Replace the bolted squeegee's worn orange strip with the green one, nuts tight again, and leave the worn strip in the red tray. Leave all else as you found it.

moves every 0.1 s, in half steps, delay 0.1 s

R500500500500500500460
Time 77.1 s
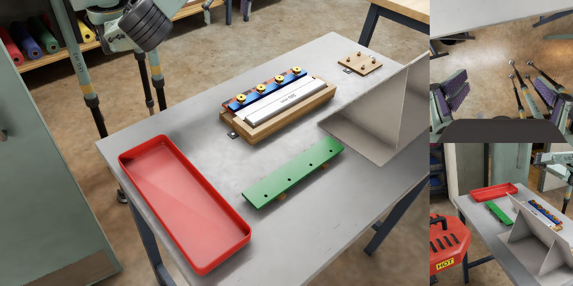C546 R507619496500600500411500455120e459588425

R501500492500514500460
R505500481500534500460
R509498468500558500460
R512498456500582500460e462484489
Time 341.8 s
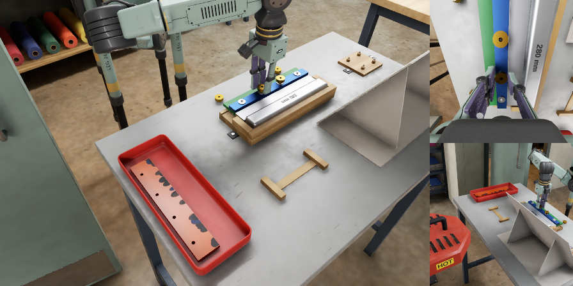C546 R530633430500600500551500414024e441586418

hold
hold
R500500498500500500510
R500500498500500498509
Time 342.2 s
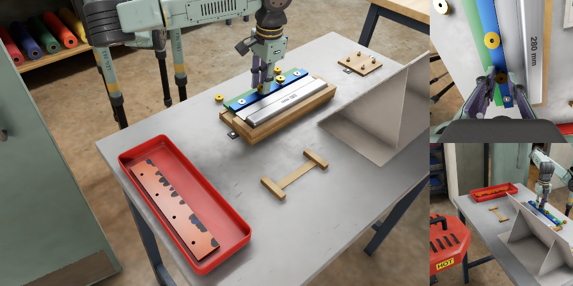C546 R530633430500600500542500409024e441584419

hold
R500500500
R502500502500496500500
R500500502500476500500
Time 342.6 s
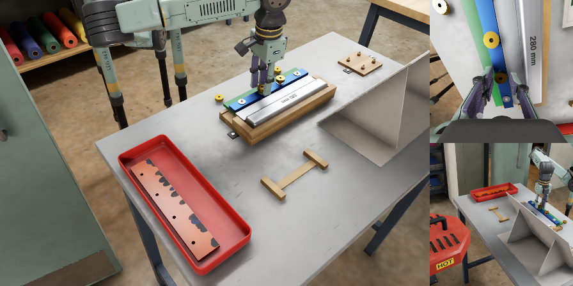C546 R530633429500600500542500409033e441584419

R500500500500450500500e510524486
R500500498500422500500
R500500500500398500500
R500500500498386500500e517548477
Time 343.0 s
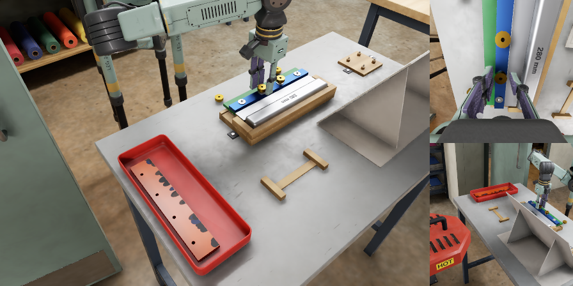C546 R530633430500600500571500430033e442589417

R500500500498384500500
R500502500500384500500
R500502500500384500500e507514495
R500500500500384500500e504504499
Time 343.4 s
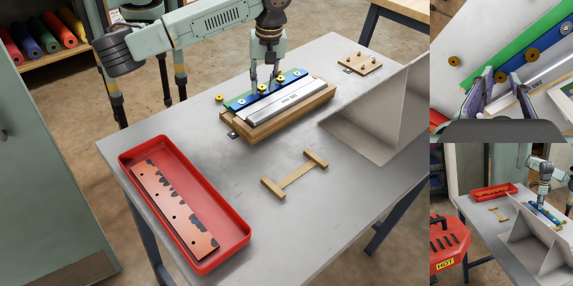C546 R530633430500600500600500509033e445599412

R500498500500384500500e500498502
R500500500500382500500e500496502
R500500500498382500500e500498500
R500500500500384500500e500500500
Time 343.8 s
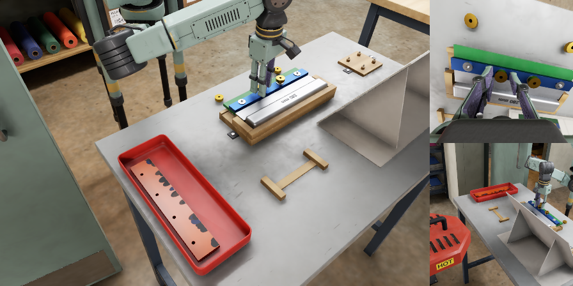C546 R530633430500600500556500583033e445599412

R500500500500386500500e500502500
R500500500500386500500e500504498
R500500502500384500500e502504498
R500500500500384500500e498494502
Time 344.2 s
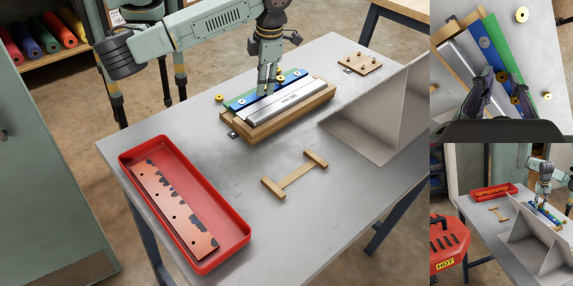C546 R530633430500600500472500596033e446599412

R500500500500384500500e500500500
R500500500500386500500e498498500
R500502500500386500500e500502500
R500500500500384500500e498496502
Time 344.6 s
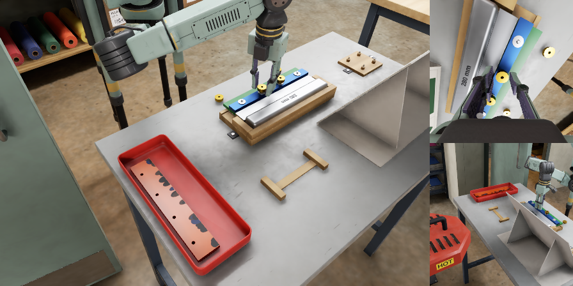C546 R530633430500600500408500540033e445599412

R500500500500382500500e502504498
R500500500500384500500e500498500
R500500500500382500500e500500500
R500500498500386500500e498500500
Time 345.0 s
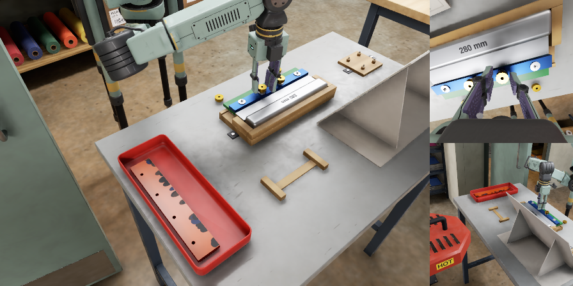C546 R530633430500600500411500454033e445599412

R500500500500384500500
R500500500500386500500e505514495
R500500500500394500500e500500500
R500500500498432500500
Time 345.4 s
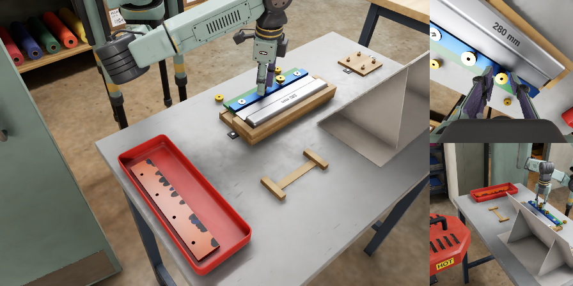C546 R530633430500600500477500403033e446601412

hold
R500500500500496500500
hold
hold
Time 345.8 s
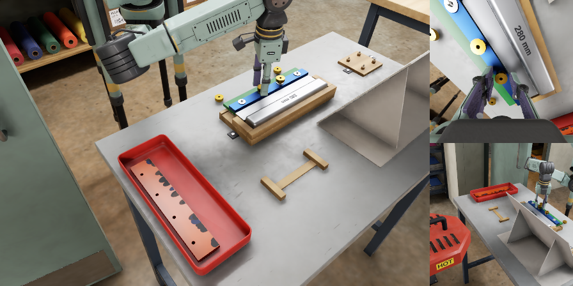C546 R530633430500600500508500400033e446601412

R502500500500500500482
hold
R500500500
hold
hold
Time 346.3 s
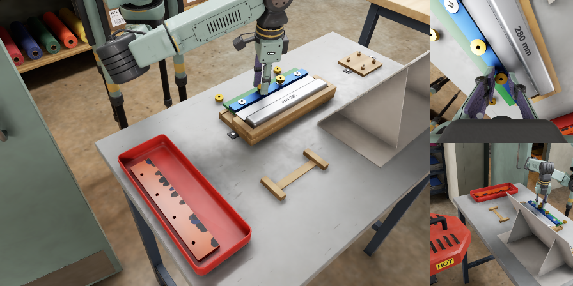C546 R530633430500600500508500400025e446601412

hold
hold
hold
R500500498500504500500
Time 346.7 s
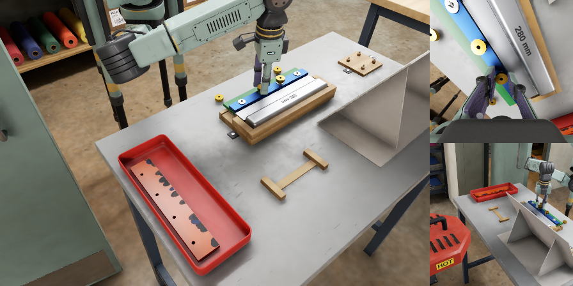C546 R530633430500600500508500400024e446601412

R500500498500524500500
R500500498500550500500
R500500500500580500500
R500500500500604500500e482458517
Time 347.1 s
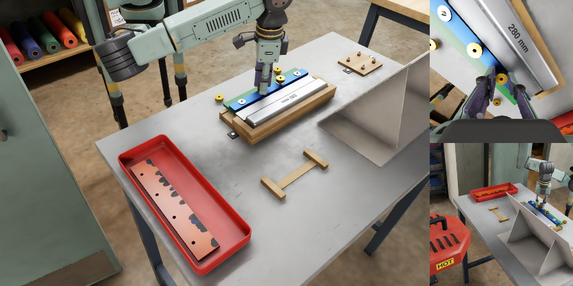C546 R530633430500600500489500401024e446599412

R500500500500614500500
R500500500500614500500e490472512
R500500502500616500500e495482507
R500500502500616500500e500498500
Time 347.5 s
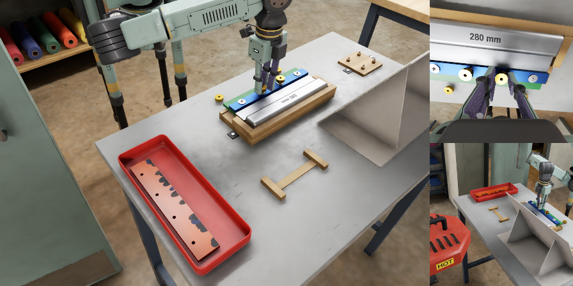C546 R530633429500600500420500440024e443592415

R502500502500614500500e500498502
R503500504500618500500e502502500
R503500504500618500500e502502500
R505500503500616500500e500496502
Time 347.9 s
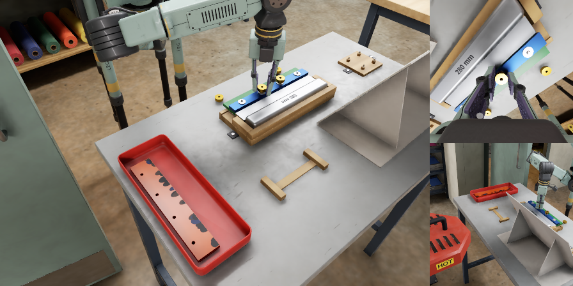C546 R529633429500600500403500524024e442591416

R505500503500616498500e502502500
R506500501500614498500e502496502
R506500501500616498500e504500499
R506500501500616498500e503510495
